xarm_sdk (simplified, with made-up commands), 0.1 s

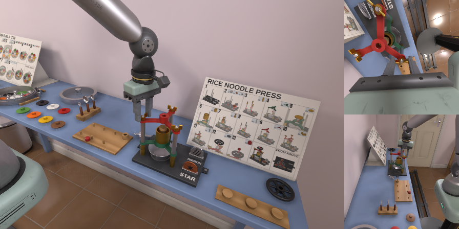R 371 -257 190, 0 0 -100, -96 27 0, 35. Base. Camera -41 -518 490, 80 31 -51, 41 -91 9
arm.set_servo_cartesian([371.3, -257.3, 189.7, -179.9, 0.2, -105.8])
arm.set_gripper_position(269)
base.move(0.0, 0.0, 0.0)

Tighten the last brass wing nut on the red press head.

arm.set_servo_cartesian([370.6, -256.6, 189.7, -179.9, 0.2, -106.4])
arm.set_gripper_position(192)
